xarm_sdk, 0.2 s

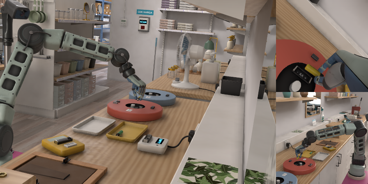R 699 436 950, 0 1 -100, 100 1 0, 2, tips 13 29 104, 14 50 106, 6 38 53, -9 35 47, -18 35 43. Camera 1156 -1059 1321, -29 93 -21, 95 31 8
arm.set_servo_cartesian([698.9, 435.9, 949.6, -179.9, -0.5, 90.4])
arm.set_gripper_position(24)
arm.move_thumb(12.9, 28.8, 103.9)
arm.move_index(14.0, 49.7, 105.9)
arm.move_middle(5.8, 37.6, 52.9)
arm.move_ring(-8.8, 35.4, 46.7)
arm.move_little(-18.4, 35.1, 42.5)

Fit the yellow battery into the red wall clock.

arm.set_servo_cartesian([702.0, 446.1, 945.1, -180.0, -0.7, 90.5])
arm.set_gripper_position(0)
arm.move_thumb(15.2, 42.9, 98.8)
arm.move_index(16.2, 34.2, 100.2)
arm.move_middle(5.8, 37.6, 52.7)
arm.move_ring(-9.0, 35.6, 46.5)
arm.move_little(-18.0, 35.1, 42.4)
